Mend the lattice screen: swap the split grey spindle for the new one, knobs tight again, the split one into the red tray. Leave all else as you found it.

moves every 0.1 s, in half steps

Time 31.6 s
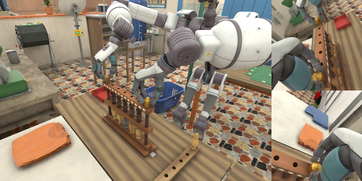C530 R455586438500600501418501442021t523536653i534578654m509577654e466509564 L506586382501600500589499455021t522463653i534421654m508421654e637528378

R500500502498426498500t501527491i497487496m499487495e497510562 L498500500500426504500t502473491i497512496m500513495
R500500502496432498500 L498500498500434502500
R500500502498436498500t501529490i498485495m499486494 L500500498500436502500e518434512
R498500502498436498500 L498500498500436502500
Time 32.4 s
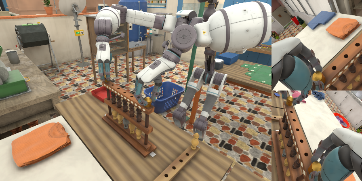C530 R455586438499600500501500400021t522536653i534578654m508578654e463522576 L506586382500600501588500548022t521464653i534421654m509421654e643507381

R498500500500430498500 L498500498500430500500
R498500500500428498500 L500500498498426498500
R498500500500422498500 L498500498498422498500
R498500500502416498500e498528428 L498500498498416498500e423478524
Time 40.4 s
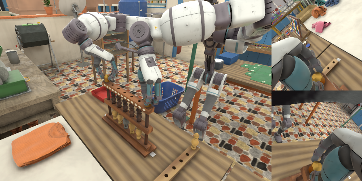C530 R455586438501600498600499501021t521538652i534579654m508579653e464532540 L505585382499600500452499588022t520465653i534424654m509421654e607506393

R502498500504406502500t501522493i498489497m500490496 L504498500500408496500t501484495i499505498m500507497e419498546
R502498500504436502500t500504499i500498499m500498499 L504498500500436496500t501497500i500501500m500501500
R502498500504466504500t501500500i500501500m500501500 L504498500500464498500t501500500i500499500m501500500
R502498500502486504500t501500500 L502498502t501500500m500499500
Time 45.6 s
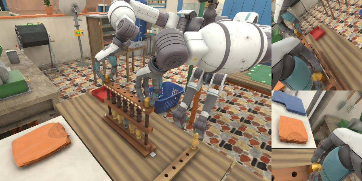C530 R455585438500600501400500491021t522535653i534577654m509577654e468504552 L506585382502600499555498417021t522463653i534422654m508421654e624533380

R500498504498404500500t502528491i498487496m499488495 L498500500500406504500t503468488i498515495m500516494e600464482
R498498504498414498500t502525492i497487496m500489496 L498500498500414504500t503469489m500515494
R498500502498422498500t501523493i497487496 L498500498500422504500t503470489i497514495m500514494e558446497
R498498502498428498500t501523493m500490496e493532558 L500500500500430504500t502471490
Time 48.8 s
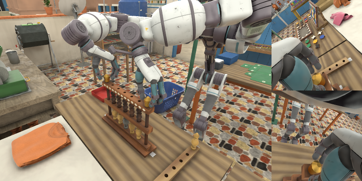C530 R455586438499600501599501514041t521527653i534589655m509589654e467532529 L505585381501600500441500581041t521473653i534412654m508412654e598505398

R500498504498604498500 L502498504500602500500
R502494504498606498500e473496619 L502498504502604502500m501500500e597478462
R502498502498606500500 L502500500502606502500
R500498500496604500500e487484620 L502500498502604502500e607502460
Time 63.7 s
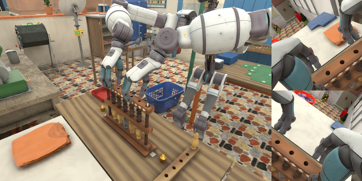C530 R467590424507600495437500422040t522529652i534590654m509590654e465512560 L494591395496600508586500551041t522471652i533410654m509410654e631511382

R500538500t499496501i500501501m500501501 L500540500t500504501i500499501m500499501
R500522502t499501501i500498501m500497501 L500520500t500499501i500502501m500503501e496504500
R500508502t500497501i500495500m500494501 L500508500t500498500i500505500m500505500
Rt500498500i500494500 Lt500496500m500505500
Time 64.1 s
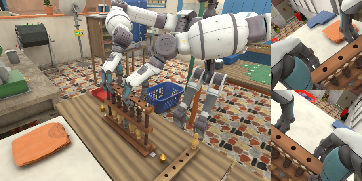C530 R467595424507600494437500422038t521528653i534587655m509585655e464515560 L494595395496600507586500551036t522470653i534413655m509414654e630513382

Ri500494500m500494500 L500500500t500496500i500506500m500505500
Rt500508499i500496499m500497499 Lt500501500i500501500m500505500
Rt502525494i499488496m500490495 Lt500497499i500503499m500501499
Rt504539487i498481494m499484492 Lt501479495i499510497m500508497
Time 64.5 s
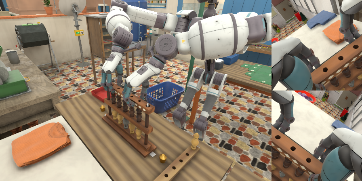C530 R467595424507600495437500422031t522531653i534585654m509581653e464515560 L494595395496600507586500551034t522470653i534415655m509418654e630513382

Rt505542484i497478493m499482492 Lt503463488i498518495m499514494
Rt504542484i497477493m499481492 Lt504456483i497522493m499519492
R500496500 L500498500i497523493
R500492500 L500492500i498524493m499520492
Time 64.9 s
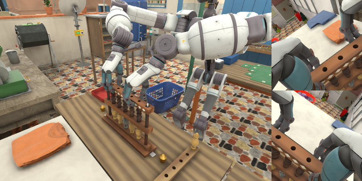C530 R467594424507600494437500422030t522532653i533585654m509581654e464515560 L494595395496600507586500552030t522467653i533415654m509419654e630513382

R500482500t504540484 L500482500
R500468500t504539485i498478493m499482492 L500468500t504459484m499519492
R500460500t503538486m499483493 L500460502t504461485i497522493m499518492
R500456500t503537487e506478504 L500456502t503463487i497521494m499516493e506478504
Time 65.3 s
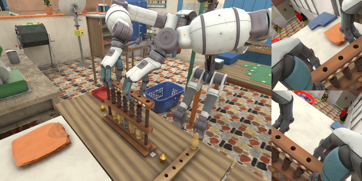C530 R466588424507600494437500422030t522532653i534585654m509581654e465513561 L494588395496600507585500552030t522467653i534415655m509419654e631511382

R500464500t503536487i497479494 L500462500t503465488i497520495m499515494e508480504
R500474498m499484493 L500474500t503466488i498519494e504484504
R500488500 L500490500t503468489m499514494
L500494500t502469490i498518495
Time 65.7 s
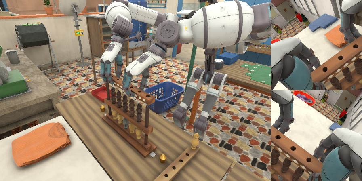C530 R467583424507600494437500422030t521532653i533585655m508581654e466510561 L494583395496600507586500552030t522467653i534415655m509419654e631508383

hold
R500500500 Lt502468489
Rt503535488i498480494m500484494
R500494500 L500496500t503467488i498519494
R500486500 L500486500t503466488i498520494m500515494
R504478502 L502478502
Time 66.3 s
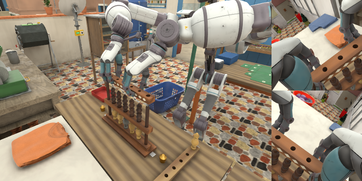C530 R466582424507600495437500422030t522532653i534585655m509581654e466510562 L494582395496600508586500552030t522467653i533415655m508419654e631507383

R510474508 L510474506t503465487
R518484516 L518484516
R527506525t503534489m499485494e500498520 L527506525
R537532533e497506522 L537532533
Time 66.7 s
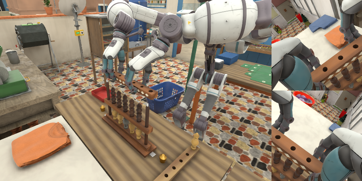C530 R470579427507600494437500422030t522532653i534585655m509581654e466508564 L498580398496600507586500552030t522467653i533415655m509419654e635506383

R545552541e495516524 L545552541
R551568545i498481494e493524524 L549566545
R549574545t502533488e491530522 L549576545e520522490
R541582539e490538516 L541582539
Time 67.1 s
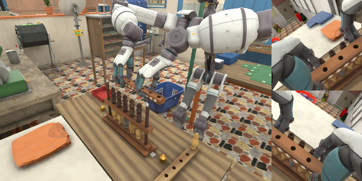C530 R480593436507600494437500422030t522532653i534585655m509581654e465513569 L508593407495600507586500552030t522467653i533415655m509419654e640510381

R533590531500498498500e490542506 L531590529
R522598519e490544496 L522598519502502498500
R512600508e490548488 L512602510
R506602504e490550482 L504602504t502465488
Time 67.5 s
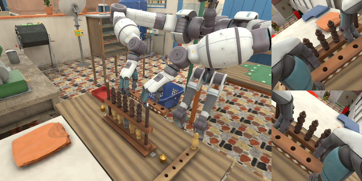C530 R485613441507600494437500422030t522532653i534585655m509581654e462523569 L513613412496600508586500551030t522467653i533415655m509419654e639520378

R502600502t503534488i497480494 L502602502
R502598500e495548476 L500598502
R502600500e495552476 L502600502e480564498
R500590500e496552480 L500592500t502466488e482558500
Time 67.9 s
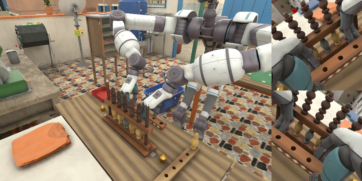C530 R486635441507600495437500422030t522532653i533585655m509581654e461534564 L513635412496600508586499552030t522467653i533415655m509419654e635534377

R500578500e498546484 L500578500e486552500
R500558500e500534486 L500560500e492542500
R502540502e500526492 L502542502e496528500
R500524500e500516496 L500526502
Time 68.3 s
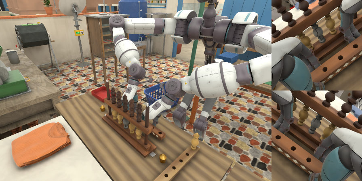C530 R486648441507600495437500422030t522532653i533585655m509581654e461542561 L513649412496600508586499552030t522467653i533415655m509419654e633543377

R502518500e500512496 L500518502
R500512500e500508498 L500512500
hold
hold
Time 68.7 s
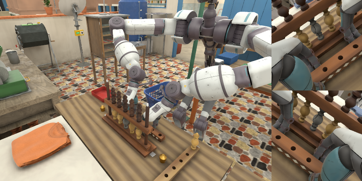C530 R486652441507600494437500422030t522532653i533585655m509581654e461543560 L513652412496600508586499552030t522467653i533415655m509419654e632545377

hold
Rt502535488m499484494
R500500500500500500500t501528491i499484496m500487495 Lt501473492i499515496m499511496
Rt500511498i500494499m500495499 Lt500489498i500506499m500504499
R500498500t501500500i499500500m501500500 L500498500t500501500i499500500m501500500
Rt500499500i499501500m500501500 Li500499500m500499500
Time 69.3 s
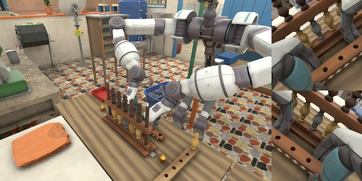C530 R486651441507600494437500422034t522530653i533586655m509582654e461543560 L513651412496600508586499552034t522470653i533414655m510418654e632545377

Li500499500
Ri500501500m499501500 Lt500500499i500499500m500499500
R500498500t500499500i500503500m500502500 Lt500502500i500498500m500498500
R500490500t500494500i501507500m500508500 L500492500t500506500i500494500m500492500
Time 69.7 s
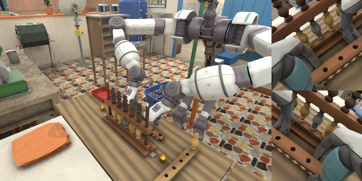C530 R486651441507600494437500422037t522529653i533589655m509584654e461543560 L513651412496600508586499551037t522471653i533411655m509416654e632545377

R500476500t500493500m500508500 L500480500t499506500
R500450500t500496500i501503500 L500460500t499503500i500497500
R500426500i500499500m500502500e502454516 L500440500i500501500e506458500
R500406500t500501500i500498500e504440518 L500420500498500500500e510442500
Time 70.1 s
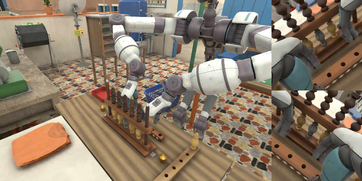C530 R486639441507600494437500422048t522524653i534593655m509591655e461538563 L513641412496600508586500551047t521476653i533408655m509409654e634540377

R500394500e504438520 L500406500e514436502
R500392500e505440524 L502402500e518438502
R500388500e507440524 L500398500e518434504
R494390502502498500500e509440528 L500400498e518434506
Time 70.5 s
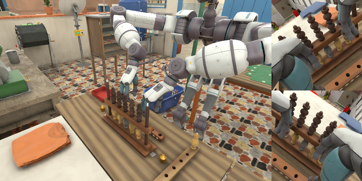C530 R486618441507600494437500422047t522525653i534592655m509591655e462525568 L513623412496600507586500551046t521476653i533409655m509409654e638526378

R488390504502496502500e511444532 L498398500500502500500e518436506
R472398511502494502500e511456542 L494402500e514440510
R454406519502492502500i500498500m500499500e511466554 L484402500498504500500t500499500i500503500m500501500e502442514
R431424530502488502500t500504500i500495500m500495500e511480564 L464412499494508498500t500495500i500506500m500505500e484450516
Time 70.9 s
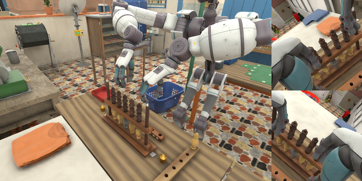C530 R479593444506600495442500419046t522525653i534590655m509591654e465515577 L511598412495600506587501549045t521475653i533410655m509410654e641513380

R415444538502486504500e508492568 L442426497492512500500e464458519
R403466542504484504500t500504500e509504562 L422450498490518500500t500496500m500504500
R399474542504482504500t500506499i500496499m500497499e507514558 L408466496486520502500t500499500i500503500m500501500
R401484542502484504500t500499500i500499500m501500500e507516552 L410482496486520502500t501491499i500506499m500505499
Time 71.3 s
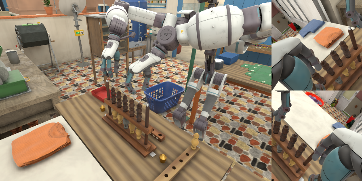C530 R458586454503600499452500412034t522531653i534585654m509586654e467516591 L494589411496600498593505537035t522470653i533416655m509414654e629507384

R407484538502484506500t499500500 L416486494488518502500t500499500i500500499m500501500
R429494532502486504500 L438502497490516502500i500498500
R449504523502490504500i500501500 L458512497492512504500t499503501
R472516513 L478520497496506504500
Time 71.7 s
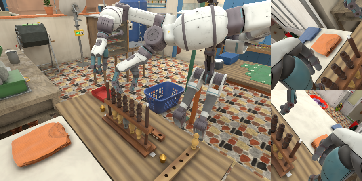C530 R445585460501600500460500408036t521530653i534586655m510586654e467519598 L482589411495600492596507527033t522469653i533415655m509415654e618508387

R490520504500498502500 L492520498
R500516500 L500514498498500502500e498502500
hold
R500500500
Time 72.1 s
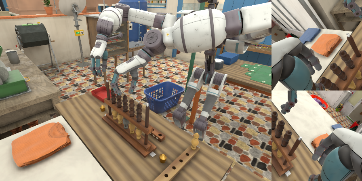C530 R444588461500600500461500408037t521530653i534587655m510587654e467520598 L481591410493599491596509526034t521469654i533415655m509415654e617509388

hold
L500502500t500497500i500502500m500501500
L500508500t500496500
L500518500t500492498i500504499m500503499
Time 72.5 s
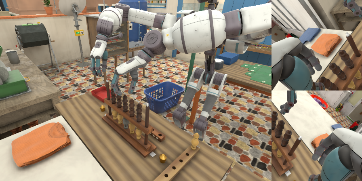C530 R443588461500600500461500408037t521530653i534587655m510587654e467520598 L481593410493599491596509526029t521466654i533417655m509416654e617509387

L500532500t500499500i500501500m500501500
L500542502t500499500i500501500
L500538502t500498501i500504501m500503501e492518498
L502526500t500496500i500505500m500504500e494508500
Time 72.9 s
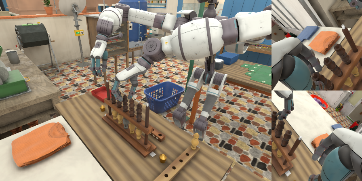C530 R443588461500600500461500408037t521530653i534587655m510587654e467520598 L481600411493599491596509526023t522463653i534420655m509419655e615514387

L502510500t500495500i500506500m500505500
Lt500495500i500506500m500505500
L500502500t500496500i500506500m500505500
Lt500501500m500505500
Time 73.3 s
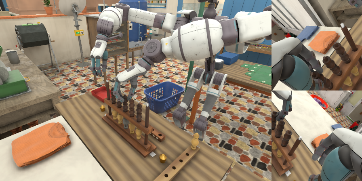C530 R444588461500600500461500408037t521530653i534587655m510587654e467520598 L481601411493599491596509526014t521459654i534426655m509424655e615514387

Lt500497499i500503499m500501499
Lt501491497i499504498m500502498
Lt501485496i499505498m499504498
Lt502484496i499507498m499506498
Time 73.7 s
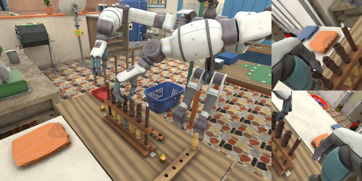C530 R443588461500600500461500408037t521530653i534587655m510587654e467520598 L481601411493599491596509526011t521457653i534427655m509425654e615514387

Lt502486496
L500500500
L500498500m500507497
L500490500
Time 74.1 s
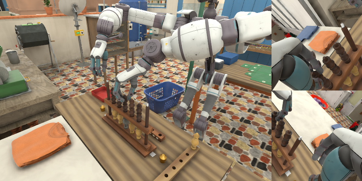C530 R443588461500600500461500408037t521530653i534587655m510587654e467520598 L481601411493599491596509526010t522457653i534428655m509425655e615514387

L500478500
L506464506
L516458514
L529482527e520482498
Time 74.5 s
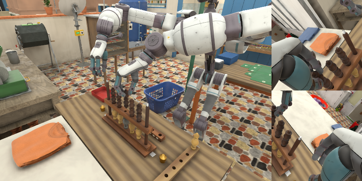C530 R443588461500600500461500408037t521530653i534587655m510587654e467520598 L484594413493599491596509526010t522457653i534428655m509425655e617511387

L543514537e520496494
L555544549e522514489
L561562553e522528485
L555582549e514546482
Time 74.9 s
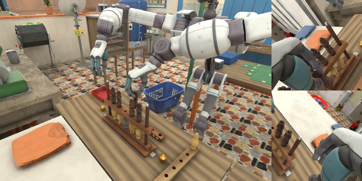C530 R443588461500600500461500408037t521530653i534587655m510587654e467521598 L496604423493599491596509526010t522457653i534428655m509425655e622513384

L543592539e504554484
L527596525e496560488
L514588512e490560492
L504566506e490542496
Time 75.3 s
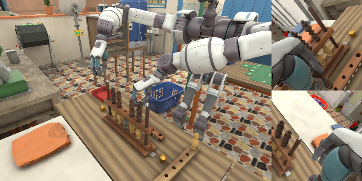C530 R443589461500600500461500408037t521530653i534587655m510587654e467520598 L501624427493599491596509526010t522457653i534428655m509425655e621526382

L502542502502500500500
L500514500
L502508500
hold
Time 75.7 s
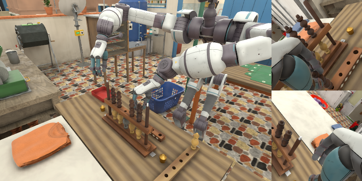C530 R444588461500600500461500408037t521530653i534587655m510587654e467520598 L501627428493599492596509526010t522457653i534428655m509425655e621530381

hold
L500502500
L500504498
L500508498
L500512500
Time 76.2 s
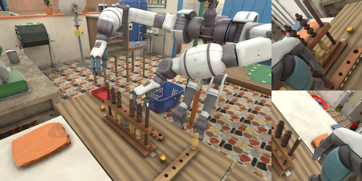C530 R443588461500600500461500408037t521530653i534587655m510587654e467520598 L501628427493599492596509526010t522457653i534428655m509425655e621530381

L500516500
L500518500
L500512500t501488496i498507497
hold
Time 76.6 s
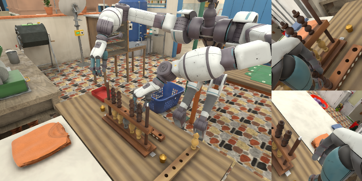C530 R443588461500600500461500408037t521530653i534587655m510587654e467520598 L501631427493599492596509526010t522457653i534428654m509425654e620533381

hold
hold
R500496500 L500500500t500494498i499503499m500503498
R500490500 L500498500t500499500i500500501m500501500
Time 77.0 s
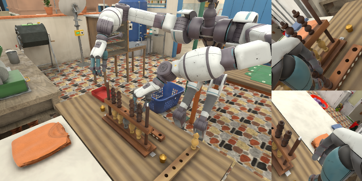C530 R443588461500600500461500408037t521530653i534587655m510587654e467520598 L501631427493599492596509526011t521457653i534428654m509425654e620533381

R500482498 Lt500501500i500499500m500499500
R502474496
R508470490500498502500 Lt500501500i500499500m500499500
R512474482i500498500m499499500 Lt500501500i500499500m500499500
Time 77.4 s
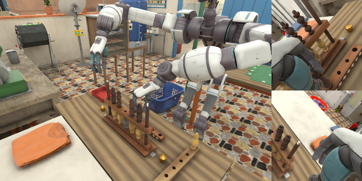C530 R445582459499600500462499408037t521530653i534587655m510587654e467519598 L501631427493599492596509526014t521459653i534426655m509423655e620533381

R521484472500500502500t501502500 Lt500505500i500494500m500495500
R525492465498500502500t501508499i500495499m499496499e499478470 L500498500t500510500i500489499m500490499
R533496455498500504500t500499500i500499500m501500500 L500490500t500509500m500492500e498488502
R537498449t500499500i500501500m501500500 L500476500i500494500m500497500e502474502
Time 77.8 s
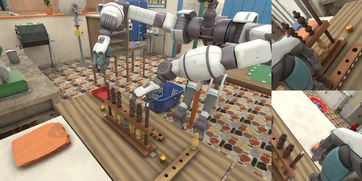C530 R450580451497600499461498408031t522532653i534583654m509585654e467514591 L501629427493599492596509526033t521468653i534416654m509414654e620532381

R539498447498500504500t500497501 L500448500e508462502
R539502447498500504500 L500428500e514450502
R539502447498500504500 L500410496e518440502
R539498445496500504500 L498396490e522428509
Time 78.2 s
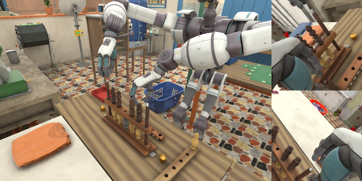C530 R458580439495600497461496408034t522531653i534585655m510585654e466510580 L501613427493599492596509526034t521469653i534414654m509415654e623522382

R539500447 L497396474e528430509
R539502447498500504500 L495404456e534440507
R537500445498500504500 L493414436e540446505
R537506449498500504500 L494428422
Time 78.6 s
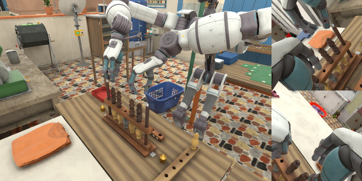C530 R466581427492600496461493408034t522531653i534585655m510585654e466507567 L500593416493599492596509526034t521469653i534414654m509415654e630508383

R531512457 L492442410
R525518465498500502500 L492452406498500500500
R517528474498500502500 L492466414e520488500
R510536484 L494484430
